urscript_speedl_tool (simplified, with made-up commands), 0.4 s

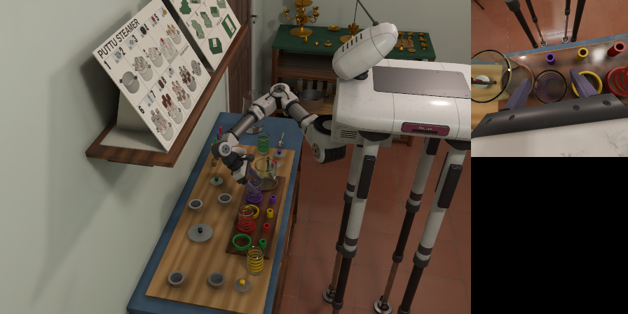R 61 1213 1416, 63 77 -8, -13 0 -99, 78. Base. Camera 2113, -1 60 80, 100 2 0

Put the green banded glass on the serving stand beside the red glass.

speedl(in_tool([0.084, -0.033, -0.100, -0.07, -0.03, 0.23]), a=5)
rq_move(74)
set_base([0.000, 0.000, 0.000])
